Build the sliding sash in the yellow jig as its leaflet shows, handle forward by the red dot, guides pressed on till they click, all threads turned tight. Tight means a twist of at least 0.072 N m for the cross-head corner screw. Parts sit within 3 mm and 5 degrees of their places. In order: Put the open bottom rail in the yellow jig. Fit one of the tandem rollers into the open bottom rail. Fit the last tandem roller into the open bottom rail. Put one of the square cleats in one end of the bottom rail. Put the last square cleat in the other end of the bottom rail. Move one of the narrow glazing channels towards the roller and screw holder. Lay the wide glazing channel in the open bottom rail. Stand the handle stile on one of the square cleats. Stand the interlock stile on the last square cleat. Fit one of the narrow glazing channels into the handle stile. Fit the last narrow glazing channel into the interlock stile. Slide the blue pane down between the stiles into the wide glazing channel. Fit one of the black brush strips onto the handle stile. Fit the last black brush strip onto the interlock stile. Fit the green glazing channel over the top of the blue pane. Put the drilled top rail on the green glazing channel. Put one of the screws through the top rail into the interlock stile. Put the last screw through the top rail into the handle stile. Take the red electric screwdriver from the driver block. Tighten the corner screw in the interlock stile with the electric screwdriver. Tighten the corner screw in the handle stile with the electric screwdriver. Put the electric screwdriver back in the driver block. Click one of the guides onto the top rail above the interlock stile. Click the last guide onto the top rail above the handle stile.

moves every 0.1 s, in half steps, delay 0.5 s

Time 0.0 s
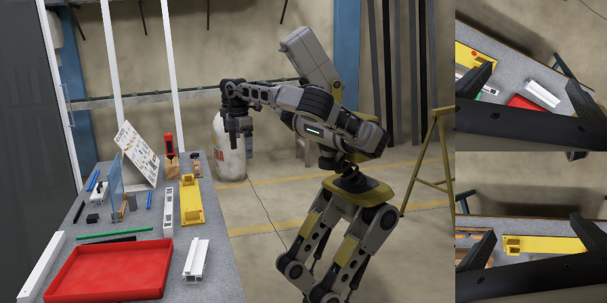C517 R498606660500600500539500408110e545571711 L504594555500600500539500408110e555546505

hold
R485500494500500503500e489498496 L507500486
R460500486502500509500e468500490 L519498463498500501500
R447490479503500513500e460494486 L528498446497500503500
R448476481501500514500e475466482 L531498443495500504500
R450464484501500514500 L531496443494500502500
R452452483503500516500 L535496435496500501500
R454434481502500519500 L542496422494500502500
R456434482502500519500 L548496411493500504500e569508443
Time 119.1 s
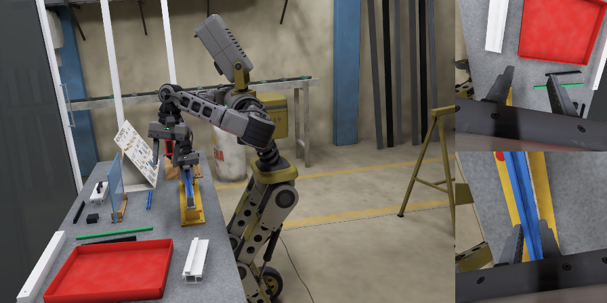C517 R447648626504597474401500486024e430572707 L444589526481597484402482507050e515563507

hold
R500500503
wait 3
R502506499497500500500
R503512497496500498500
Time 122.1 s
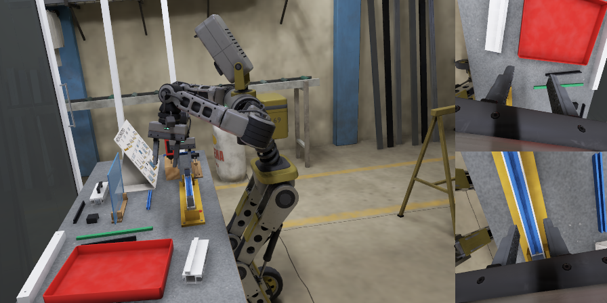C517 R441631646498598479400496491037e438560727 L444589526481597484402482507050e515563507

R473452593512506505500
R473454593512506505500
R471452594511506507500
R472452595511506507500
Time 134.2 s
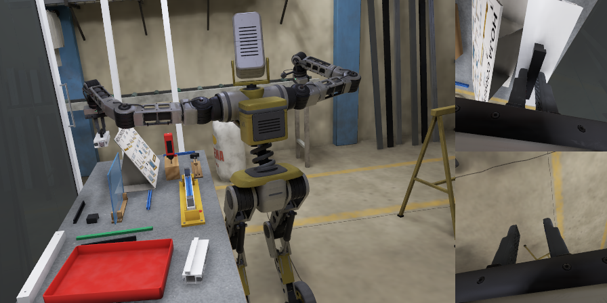C517 R593589754507597524486477596037e641563697 L348590679496599517404500473013e394562622

L556482527493480495500e511468504
L568498529493480495500e505478503
L585500537492476494500e507480505
L597500539492474491500e507482512
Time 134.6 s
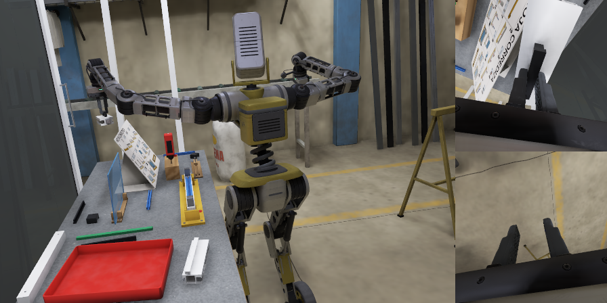C517 R593589754507597524486477596037e640563697 L354571688496600508411500454013e396550635

L600502537492472491500e507486515
L602516523491470489500e502498506
L603530506491470489500e495510491
L595546484493470488500e490522475
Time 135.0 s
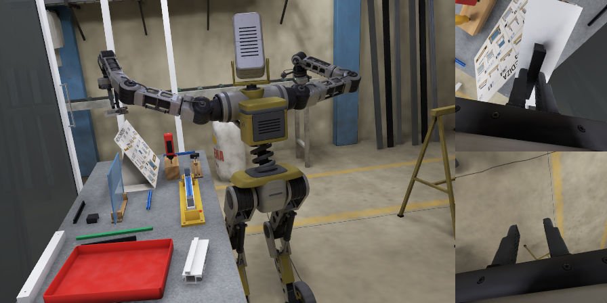C517 R593589754507597524486477596037e640563697 L368567694498600501421499439013e398544636

L588554469494472487500
L580558462494472487500
L575556462495474488500
L561544468495480491500
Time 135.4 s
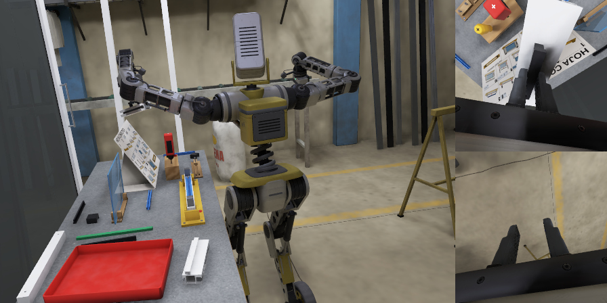C517 R593589754507597524486477596037e640563697 L390569700505600495436500423013e398543637

L545530479496486493500
L524516488499492496500
L507506496
hold
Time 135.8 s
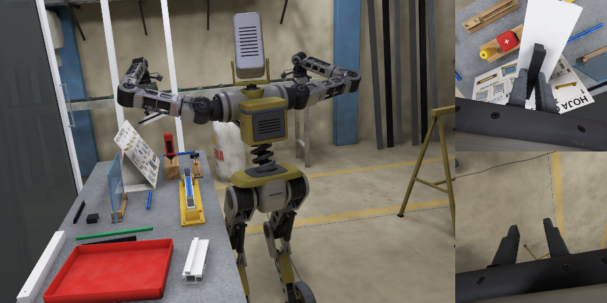C517 R593589754507597524486477596037e640563697 L408581694514599492454500411013e396551629

hold
hold
B500500503
B500500510
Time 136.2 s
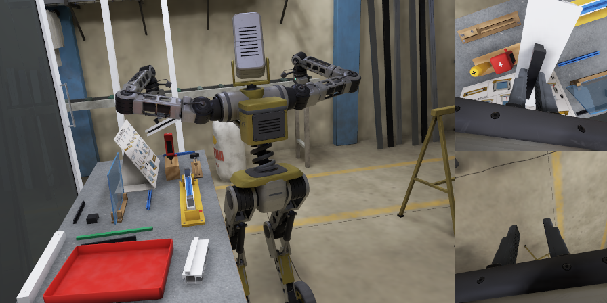C517 R593589754507597524486477596037e640563697 L416587690518598492462500407013e395554626

B500500518
B500500525
R498500501 L500500497 B500500532
B500500540
B500500547
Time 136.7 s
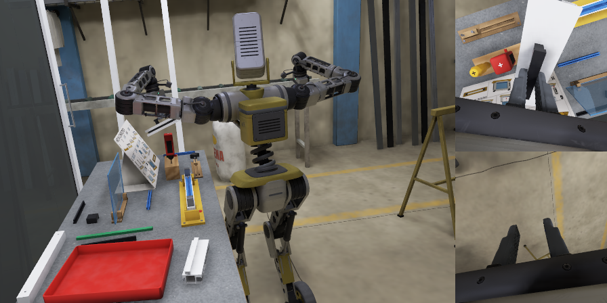C517 R593589755507597524485477596037e640563699 L416587689518598493463500407013e395554624

B500500552
L499498498499498498500 B500500558
R499500498 B500500563
B500500568
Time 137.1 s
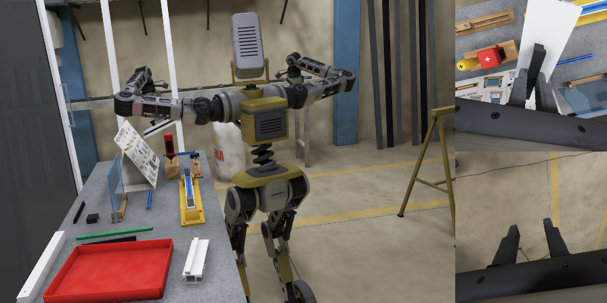C517 R582589760505597524477477595037e633563710 L412587680519598494470500404013e397554612

B500500572
R498500501 B500500576
B500500579
B500500581
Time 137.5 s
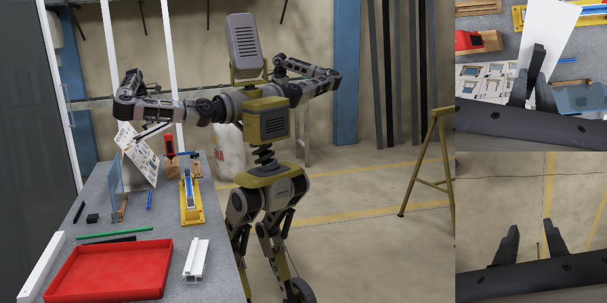C517 R561589768501597525462477590037e619563727 L406587660520598497488500401013e403554590

B500500582
B500500583
B500500584
B500500583
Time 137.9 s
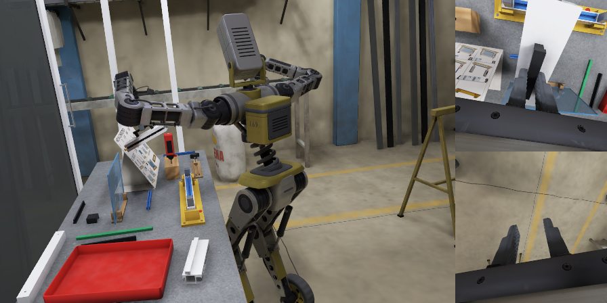C517 R531589773495597524443477579037e595562747 L404587633520598502510500400013e417554564

B500500581
B500500579
B500500577
B500500574
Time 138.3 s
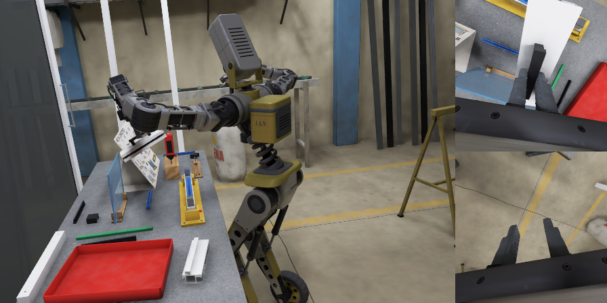C517 R496589770489597522425478562037e565562761 L408587603519598507534500406013e438554539

B500500569
B500500565
R501500502 B500500560
B500500554
